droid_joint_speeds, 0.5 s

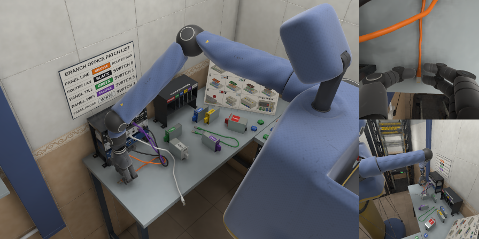R joints 96 -6 -127 85 -53 9 2, 706 197 21, -1 0 -100, -100 1 1, 14, tips 0 -19 158, 15 17 160, -15 18 160. Torso joints 890. Base. Camera -125 637 1205, 54 -51 -67, -69 -73 1

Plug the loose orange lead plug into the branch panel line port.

[-0.04, -0.01, -0.02, -0.03, 0.02, -0.03, -0.01, 0.92, 0.000, 0.000, 0.000, 0.000, 0.000, 0.002, 0.000, 0.000, 0.002, 0.000, 0.000, 0.000, 0.000]
